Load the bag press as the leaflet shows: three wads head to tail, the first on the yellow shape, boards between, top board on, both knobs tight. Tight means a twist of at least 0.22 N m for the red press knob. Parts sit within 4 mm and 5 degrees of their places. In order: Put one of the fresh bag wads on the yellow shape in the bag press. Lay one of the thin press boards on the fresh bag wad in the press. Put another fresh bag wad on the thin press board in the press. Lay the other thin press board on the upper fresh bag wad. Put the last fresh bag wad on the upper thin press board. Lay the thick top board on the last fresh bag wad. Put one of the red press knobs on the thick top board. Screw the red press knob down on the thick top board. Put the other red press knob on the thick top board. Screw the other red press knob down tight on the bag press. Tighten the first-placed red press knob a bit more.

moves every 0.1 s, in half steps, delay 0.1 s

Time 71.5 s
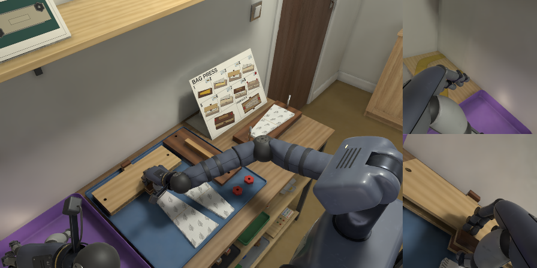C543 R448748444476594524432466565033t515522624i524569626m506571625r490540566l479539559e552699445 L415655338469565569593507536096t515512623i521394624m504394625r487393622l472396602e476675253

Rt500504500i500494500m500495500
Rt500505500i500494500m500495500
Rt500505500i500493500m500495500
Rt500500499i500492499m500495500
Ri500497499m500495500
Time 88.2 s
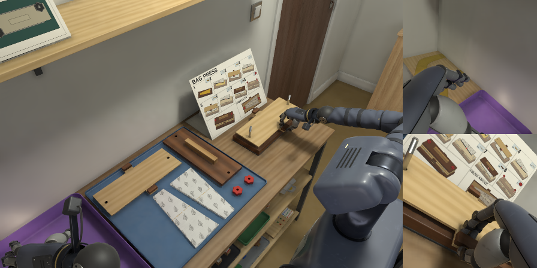C543 R594744524479595521434470569017t516528625i525559626m507561625r489543556l478542551e674676446 L415655338469565569593507536096t515512623i521394624m504394625r487393622l472396602e476675253

Rt500497500i500503500m500503500
Rt500496500i500504500m500504500
Rt500489500i501516499m500512500r500498504l501498504
Rt500492500i499518498r500499503l500499503
Rt499495500i498513499r500498507l501498506
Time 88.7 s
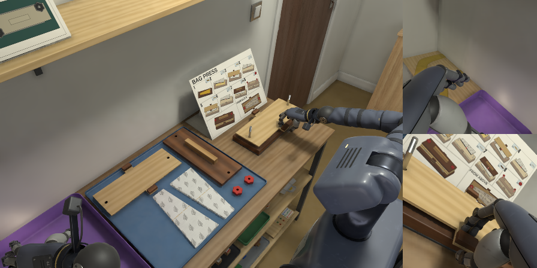C543 R595745524479595521434470569035t516520625i526570626m507570625r490541558l478541553e674676446 L415655338469565569593507536096t515512623i521394624m504394625r487393622l472396602e476675253

Rt499500500i498503500r500499504l500499503
R498496500i499497501l500500503
R498480500r500500502l500500502e508508494
R500462500e507502490
R502440498r500500502e513498485
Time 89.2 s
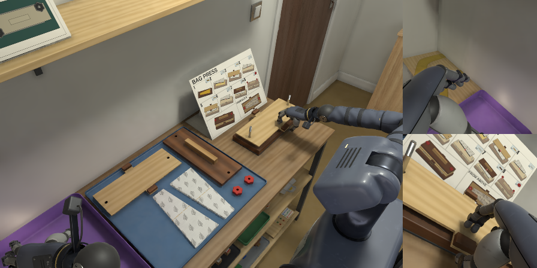C543 R594742525479595521434470569042t515518625i524575626m507575625r490540563l478540558e674677446 L415655338469565569593507536096t515512623i521394624m504394625r487393622l472396602e476675253

R502426498m499500500r500500502l501500501
R500424500l501500501
R498432500
R500446500
R500464500
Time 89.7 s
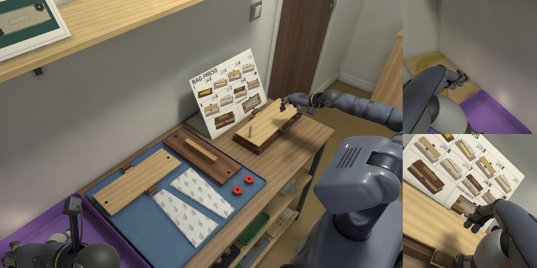C543 R594723524479595521434470569042t515518625i524575626m506575625r490540565l479540559e677676442 L415655338469565569593507536096t515512623i521394624m504394625r487393622l472396602e476675253

R500482500
hold
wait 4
Rt500497500i499505501m500496498
Rt500488501i497515501m499483488
Rt500477500i495524500m499470468
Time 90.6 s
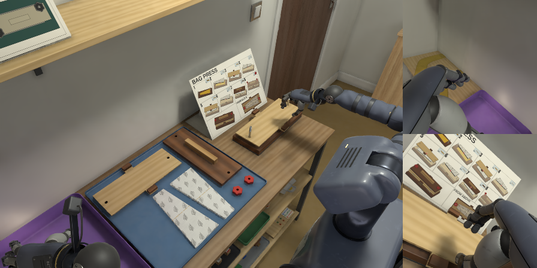C543 R595719524479595521434470569042t515518625i524575626m506575625r490540566l479540559e677676442 L415655338469565569593507536096t515512623i521394624m504394625r487393622l472396602e476675253

Rt500474498i493524497m500475458
Rt500480497m501487464
Rt500490498i496506498m501498485
Rm501499494
Rm500500497
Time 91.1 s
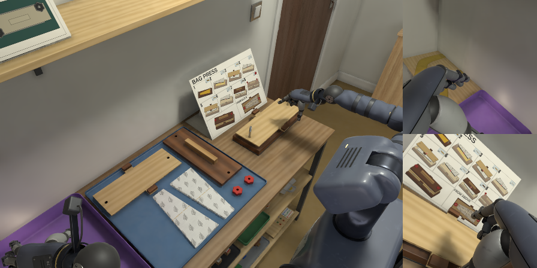C543 R594720524479595521434470569070t515488623i516602625m506544578r490540566l479540559e677676442 L415655338469565569593507536096t515512623i521394624m504394625r487393622l472396602e476675253

Rm500500496
R490500493500496498500t500504501i500495501
R473500476502490494500
R454502459504484492500t500504501i500496501
R439502443503480490500
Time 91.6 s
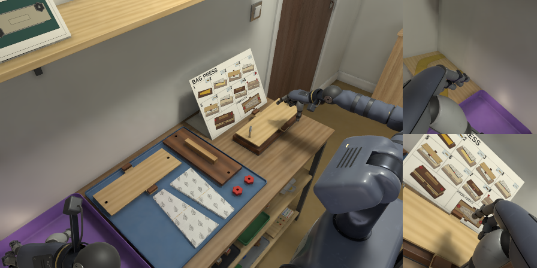C543 R592720522480596521431471567066t515491624i515601625m506544574r490540566l479540559e677676442 L415655338469565569593507536096t515512623i521394624m504394625r487393622l472396602e476675253

R430504432505476490500
R424504428505472490500t500501500
R424504428505472490500
R424504428507472490500
R424506428507472490500
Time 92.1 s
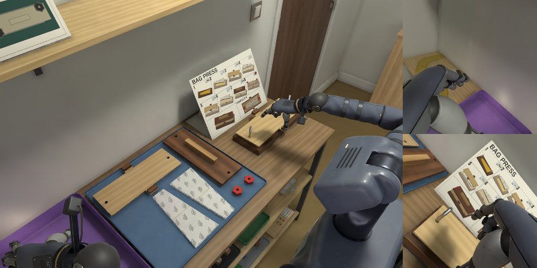C543 R574720506484596522417475549064t515493624i515600625m506544574r490540566l479540559e672676448 L415655338469565569593507536096t515512623i521394624m504394625r487393622l472396602e476675253

R424504428510472491500
R426504428510472491500
R426504428510472491500
R424506428510472491500
R424508428510472493500
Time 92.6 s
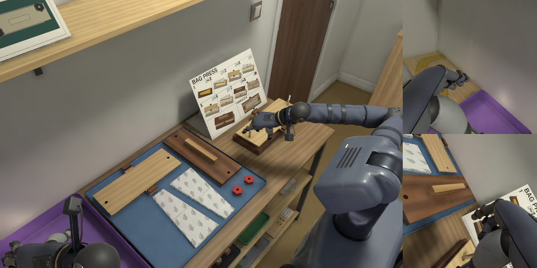C543 R551722484487595527404481520064t515493624i515600625m506544574r490540566l479540559e661679458 L415655338469565569593507536096t515512623i521394624m504394625r487393622l472396602e476675253

R426510428512472493500e428510540 Le502500500
R426514430512472495500e424506538
R426516430512472495500e420512535
R428518428512472495500
R428522428512472497500
